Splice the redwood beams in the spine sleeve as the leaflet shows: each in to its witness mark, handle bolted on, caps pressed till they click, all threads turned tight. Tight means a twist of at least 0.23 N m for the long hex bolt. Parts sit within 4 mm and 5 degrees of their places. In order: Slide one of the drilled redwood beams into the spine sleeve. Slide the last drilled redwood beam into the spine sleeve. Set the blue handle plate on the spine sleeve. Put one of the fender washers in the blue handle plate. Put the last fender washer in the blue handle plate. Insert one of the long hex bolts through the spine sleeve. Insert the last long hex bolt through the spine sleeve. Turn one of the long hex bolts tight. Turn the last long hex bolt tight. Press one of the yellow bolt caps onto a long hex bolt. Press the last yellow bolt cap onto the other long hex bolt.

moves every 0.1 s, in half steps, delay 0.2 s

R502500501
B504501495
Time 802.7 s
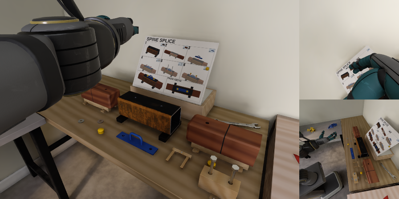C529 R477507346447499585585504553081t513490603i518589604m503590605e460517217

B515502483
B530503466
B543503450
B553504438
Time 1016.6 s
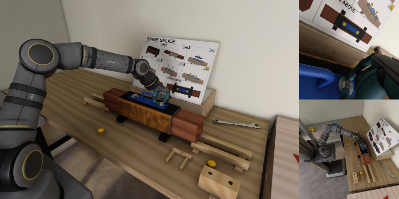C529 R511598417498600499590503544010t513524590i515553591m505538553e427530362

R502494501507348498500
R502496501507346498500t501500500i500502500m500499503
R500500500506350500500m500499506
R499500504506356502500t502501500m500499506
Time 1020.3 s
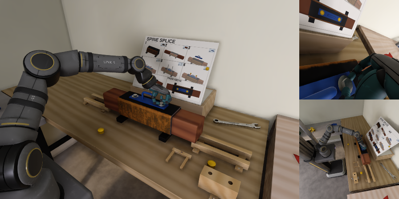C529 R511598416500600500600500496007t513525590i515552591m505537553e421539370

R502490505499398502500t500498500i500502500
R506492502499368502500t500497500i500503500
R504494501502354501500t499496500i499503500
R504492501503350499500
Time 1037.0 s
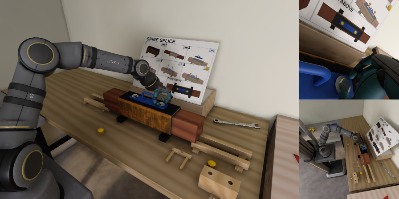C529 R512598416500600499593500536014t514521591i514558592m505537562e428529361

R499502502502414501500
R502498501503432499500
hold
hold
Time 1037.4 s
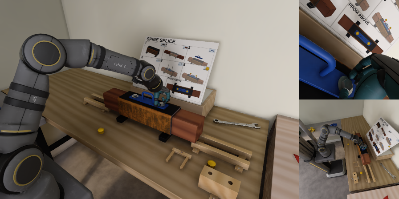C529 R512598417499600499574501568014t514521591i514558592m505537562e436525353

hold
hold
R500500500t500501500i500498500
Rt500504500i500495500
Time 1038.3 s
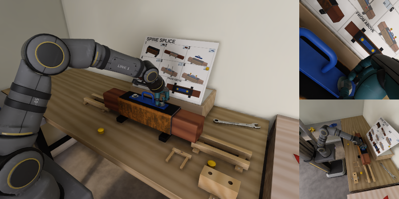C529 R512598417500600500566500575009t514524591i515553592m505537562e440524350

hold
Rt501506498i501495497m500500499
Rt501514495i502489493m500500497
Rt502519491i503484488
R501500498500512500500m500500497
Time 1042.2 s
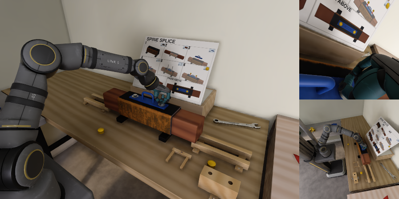C529 R512598418500600500596499529000t521541583i516545591m505538552e427530362

Rt497492505i501496495m500500502
Rt496483507i499508498m500498506
Rt496482507i498512499m500500507
Ri499512499m500499507
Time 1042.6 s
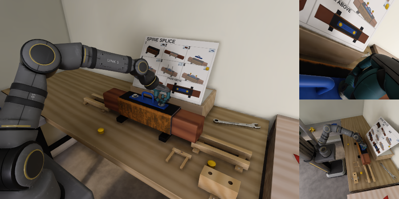C529 R512597418500600501596499530000t518541583i516546593m505538553e427530362

Rt498488504i499508500
Rt499490503i500502500m500500503
Rt499490503i500499500
Rt500496501
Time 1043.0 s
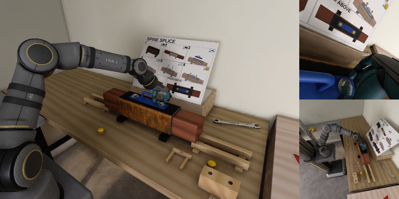C529 R511597418501600501596499530009t515526589i514559591m505536561e426530362

Rt500502499
hold
hold
hold
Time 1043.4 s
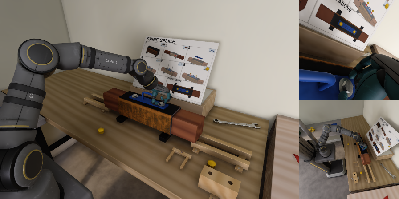C529 R511597418500600501596499529017t514518591i514558591m505537562e426530362

R503498499500492500500
R504498495497478501500
R505502493497446501500
R504508495499408504500
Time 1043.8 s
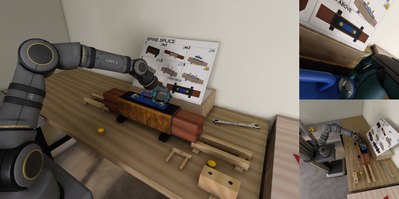C529 R511597418500600500595499531014t514521590i514558591m505537562e426530362

R503504497502404501500t500501500
R503496499503430499500
R502496501t500499501
Rt500502500i500496499m500500499
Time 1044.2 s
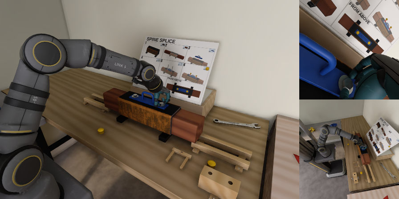C529 R512599417499600499573502568013t514521590i514558591m505537562e436525353

Rt500500501i500499500m500499500
Ri500500501
Rt500499500i500501500m500500501
Rt500502500
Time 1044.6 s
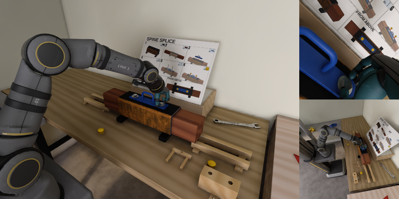C529 R512598417500600500566500575012t514522591i514557592m505536562e440524349

R500498500500502500500t500505500i500500499
hold
R500498500500504500500
Rt501504497i501494498m500500499
Rt501511494i502488495m500500497
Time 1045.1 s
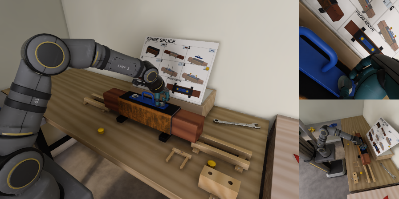C529 R512598417500600500567500574010t514524591i514557591m505537563e440524349

Rt502516491i503484492
Rt502515492i502488494m500500497
Rt502517492i502487494m500500497
Rt502517491
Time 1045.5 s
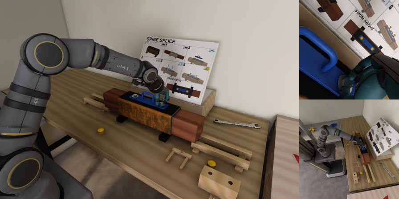C529 R512598417500600500568500573006t514526590i515552589m505537560e439524349

R501500503500502500500i503486493m500500497
R502502501500512500500
R502502501500526500500
R502502501500536500500m500500498
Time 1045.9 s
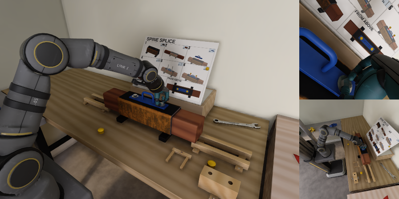C529 R512598417500600500568500573005t514527591i515552590m505537557e439523349

R502502501500542500500
R503502499500542500500
R503502499500540500500t505517490m500501498
R503502499500530500500
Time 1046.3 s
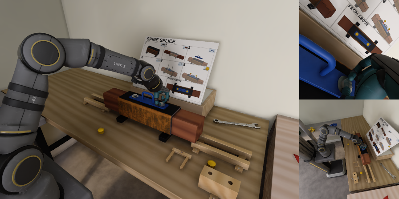C529 R511598417500600500579500562005t512526591i515552590m505537555e435524352

hold
hold
hold
hold
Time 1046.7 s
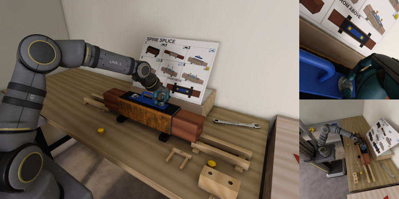C529 R511598417500600500588500547006t510526591i516552591m505538553e431526356

hold
R503500497500512500500
R503500497500520500500t509518489
R503500497500528500500
R503500497500530500500
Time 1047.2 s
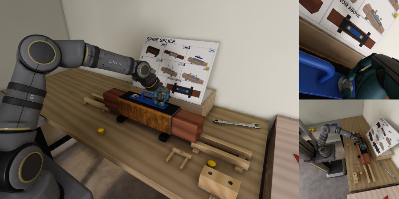C529 R511598417500600500589500546006t510526591i516552591m505538553e431526357

R503500499500524500500
hold
hold
hold
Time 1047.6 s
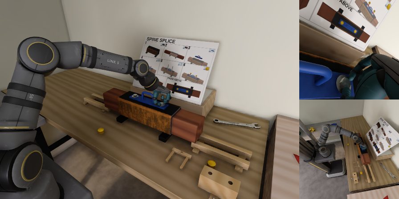C529 R512598416500600500595500533006t512526591i515552590m505538553e428528360

hold
R502500501
hold
hold
hold
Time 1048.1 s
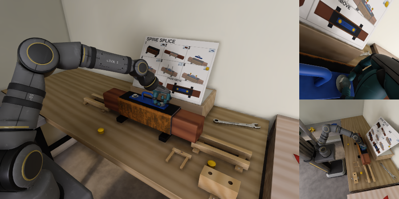C529 R512598416500600500595500530006t513526591i515552590m505538553e427529361

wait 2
Rt504513493i502491495
Rt501505498i500497499
Rt500499500i500501500
Rt500498500
Rt501498500i500502500
Rt501497500i500503500
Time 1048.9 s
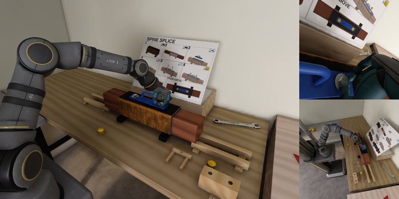C529 R512598415500600500595500530006t514526591i515551590m505538553e427529361

Rt500496501i499505500
Rt500496501i499503500
Rt500497500
Rt500499499i500501500m500499503
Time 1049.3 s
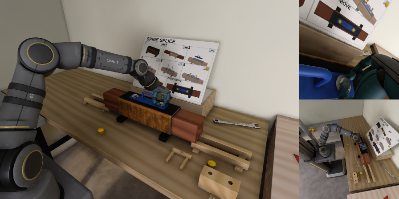C529 R512598416500600500595500530011t514523591i515554590m505538553e427529361

Rt501501499i500501501m500499506
Rm500499506
Ri500501501m500500505
Rm500500504
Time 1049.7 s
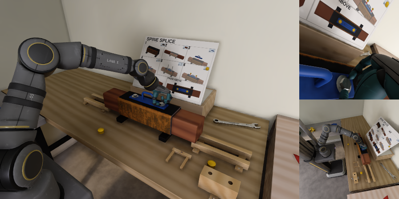C529 R512598416500600500595500530013t514521591i515556591m505536557e427529361

hold
hold
R500498500500492500500
R500496504500476500500
